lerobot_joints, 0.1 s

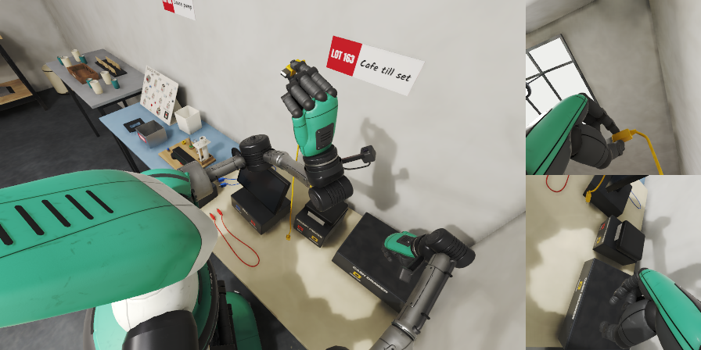R joints 87 10 -64 45 84 -87 -74, 620 -55 300, 27 -23 -93, -18 94 -29, 15, tips 15 25 124, 15 68 125, 6 44 75, -10 40 66, -21 39 60. L joints 93 23 -65 104 -93 -95 -2, 321 153 791, -27 89 38, 5 40 -91, 2, tips 15 -34 124, 16 -57 125, 7 -45 63, -10 -43 56, -22 -42 51. Torso joints 356. Base. Camera 163 -207 963, 19 65 -74, 96 -26 2
{"right_j1.pos": 86.8, "right_j2.pos": 10.3, "right_j3.pos": -64.0, "right_j4.pos": 45.2, "right_j5.pos": 84.0, "right_j6.pos": -86.5, "right_j7.pos": -74.1, "right_grip.pos": 16, "right_thumb_x.pos": 15.0, "right_thumb_y.pos": 25.2, "right_thumb_z.pos": 124.5, "right_index_x.pos": 15.1, "right_index_y.pos": 67.7, "right_index_z.pos": 125.0, "right_middle_x.pos": 6.3, "right_middle_y.pos": 43.6, "right_middle_z.pos": 74.8, "right_ring_x.pos": -9.8, "right_ring_y.pos": 40.1, "right_ring_z.pos": 66.3, "right_little_x.pos": -21.5, "right_little_y.pos": 39.2, "right_little_z.pos": 60.1, "left_j1.pos": 93.3, "left_j2.pos": 22.8, "left_j3.pos": -64.6, "left_j4.pos": 103.6, "left_j5.pos": -92.8, "left_j6.pos": -95.1, "left_j7.pos": -2.1, "left_grip.pos": 2, "left_thumb_x.pos": 15.4, "left_thumb_y.pos": -34.3, "left_thumb_z.pos": 123.8, "left_index_x.pos": 15.9, "left_index_y.pos": -57.5, "left_index_z.pos": 125.2, "left_middle_x.pos": 6.5, "left_middle_y.pos": -44.9, "left_middle_z.pos": 62.5, "left_ring_x.pos": -10.4, "left_ring_y.pos": -42.8, "left_ring_z.pos": 55.7, "left_little_x.pos": -22.0, "left_little_y.pos": -41.8, "left_little_z.pos": 50.8, "t1.pos": 355.7, "forward.pos": 0.0, "left.pos": 0.0, "turn_left.pos": 0.0}

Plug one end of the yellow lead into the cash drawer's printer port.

{"right_j1.pos": 86.8, "right_j2.pos": 10.4, "right_j3.pos": -64.0, "right_j4.pos": 45.5, "right_j5.pos": 84.0, "right_j6.pos": -86.5, "right_j7.pos": -73.9, "right_grip.pos": 16, "right_thumb_x.pos": 14.8, "right_thumb_y.pos": 25.7, "right_thumb_z.pos": 124.7, "right_index_x.pos": 14.4, "right_index_y.pos": 68.3, "right_index_z.pos": 125.3, "right_middle_x.pos": 6.3, "right_middle_y.pos": 43.6, "right_middle_z.pos": 75.1, "right_ring_x.pos": -9.8, "right_ring_y.pos": 40.9, "right_ring_z.pos": 65.8, "right_little_x.pos": -21.1, "right_little_y.pos": 38.4, "right_little_z.pos": 59.5, "left_j1.pos": 93.3, "left_j2.pos": 22.8, "left_j3.pos": -64.5, "left_j4.pos": 103.6, "left_j5.pos": -92.8, "left_j6.pos": -95.0, "left_j7.pos": -2.2, "left_grip.pos": 0, "left_thumb_x.pos": 18.4, "left_thumb_y.pos": -43.3, "left_thumb_z.pos": 120.8, "left_index_x.pos": 17.9, "left_index_y.pos": -47.5, "left_index_z.pos": 121.2, "left_middle_x.pos": 6.5, "left_middle_y.pos": -44.2, "left_middle_z.pos": 63.2, "left_ring_x.pos": -10.6, "left_ring_y.pos": -42.4, "left_ring_z.pos": 55.9, "left_little_x.pos": -21.3, "left_little_y.pos": -41.0, "left_little_z.pos": 51.5, "t1.pos": 355.7, "forward.pos": 0.0, "left.pos": 0.0, "turn_left.pos": 0.0}
